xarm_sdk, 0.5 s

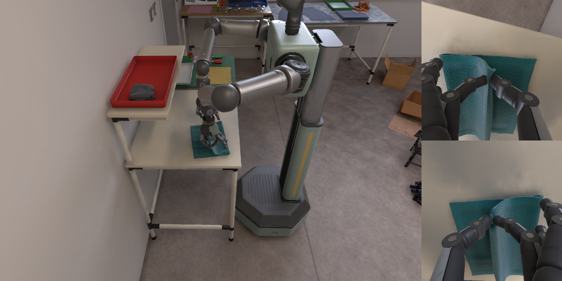R 466 -32 73, 0 -1 -100, -99 -16 0, 0, tips 0 -9 145, 23 77 145, 0 9 146, -23 78 145. L 427 206 71, -1 0 -100, 99 15 -1, 0, tips 0 5 145, 23 -78 145, 0 -12 145, -23 -88 141. Base. Camera 366 1243 1039, 4 -74 -67, -100 -3 -2
right.set_servo_cartesian([465.9, -32.3, 73.5, 179.7, -0.4, -81.0])
right.set_gripper_position(3)
right.move_thumb(0.0, -9.0, 145.2)
right.move_index(23.0, 77.2, 144.8)
right.move_middle(0.0, 9.2, 146.1)
right.move_ring(-23.0, 77.9, 145.3)
left.set_servo_cartesian([427.2, 205.7, 71.1, -179.3, -0.2, 98.6])
left.set_gripper_position(1)
left.move_thumb(0.0, 5.4, 144.7)
left.move_index(23.0, -78.2, 144.8)
left.move_middle(0.0, -12.3, 145.2)
left.move_ring(-23.0, -87.5, 141.0)
base.move(0.0, 0.0, 0.0)

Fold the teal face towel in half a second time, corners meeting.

right.set_servo_cartesian([486.1, -28.7, 50.8, 180.1, -0.3, -81.0])
right.set_gripper_position(0)
right.move_thumb(0.0, 17.0, 130.0)
right.move_index(23.0, 78.2, 144.8)
right.move_middle(0.0, -26.9, 122.8)
right.move_ring(-23.0, 77.8, 145.4)
left.set_servo_cartesian([447.2, 208.5, 49.3, -179.6, -0.1, 98.6])
left.set_gripper_position(0)
left.move_thumb(0.0, -17.8, 130.3)
left.move_index(23.0, -77.9, 145.0)
left.move_middle(0.0, 21.4, 125.5)
left.move_ring(-23.0, -90.0, 139.7)
base.move(-0.1, 0.1, 0.0)
